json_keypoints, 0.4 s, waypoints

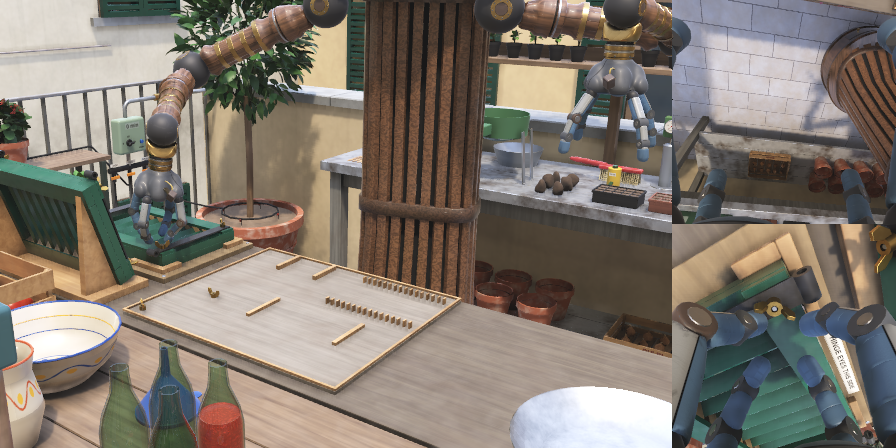R 538 -533 98, 1 -14 -99, 9 -99 14, 47, tips 0 -34 180, 33 0 179, 0 32 179, -33 0 179. L 395 549 404, 0 0 -100, 63 -77 0, 195, tips 0 110 179, 110 0 179, 0 -110 179, -110 0 179. Base. Camera 2086 582 728, -89 -35 -31, -37 93 1
{"right": {"points": [536.5, -516.7, 216.9, 535.1, -500.3, 93.5, 541.2, -566.2, 102.7], "thumb": [0.0, -34.2, 180.0], "index": [32.7, 0.0, 178.9], "middle": [0.4, 32.2, 179.3], "ring": [-33.1, 0.0, 178.9]}, "left": {"points": [395.9, 548.6, 524.2, 463.8, 465.7, 403.7, 327.1, 632.2, 404.7], "thumb": [0.0, 109.7, 178.8], "index": [109.8, 0.0, 178.8], "middle": [0.0, -109.7, 178.8], "ring": [-109.8, 0.0, 178.8]}, "base": [0.0, 0.0, 0.000]}

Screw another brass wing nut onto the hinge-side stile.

{"right": {"points": [535.7, -514.8, 238.9, 536.4, -520.3, 118.5, 538.5, -542.5, 121.7], "thumb": [0.0, -17.6, 174.9], "index": [14.2, 0.0, 172.7], "middle": [0.3, 13.4, 172.7], "ring": [-14.8, 0.0, 172.7]}, "left": {"points": [396.6, 550.3, 524.6, 463.9, 465.8, 404.8, 328.7, 633.6, 404.3]}, "base": [-0.2, -0.2, -0.001]}
